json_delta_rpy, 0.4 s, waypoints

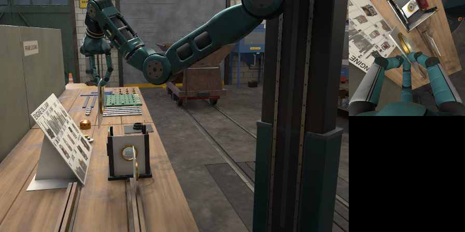R 280 -507 359, -3 1 -100, 13 99 1, 0, tips 0 -5 150, 9 5 153, -5 3 151. Base. Camera 862 529 517, -65 -73 -23, -75 67 -1

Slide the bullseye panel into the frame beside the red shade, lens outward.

{"arm": {"position": {"x": -3.7, "y": -0.1, "z": 2.0}, "rotation": {"roll": 0.3, "pitch": -0.5, "yaw": 0.0}, "grip": 0.27, "thumb": {"thumb_x": 0.0, "thumb_y": 25.3, "thumb_z": -19.1}, "index": {"index_x": -37.8, "index_y": -21.1, "index_z": -36.2}, "middle": {"middle_x": 32.9, "middle_y": -18.9, "middle_z": -32.9}}, "base": {"forward": -107.4, "left": -2.5, "turn_left": 2.6}}
